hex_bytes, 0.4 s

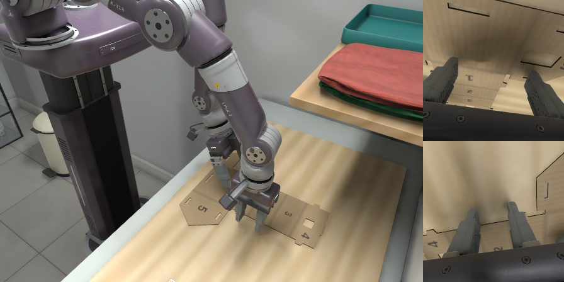R 90 603 481, -2 100 1, -83 -3 55, 40. L 70 608 643, 35 91 -23, 54 1 84, 94. Base. Camera 646, 0 61 79, 100 0 0

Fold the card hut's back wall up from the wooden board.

7FC7EB8F38008027E893F8567FC8A8800800800000800800800
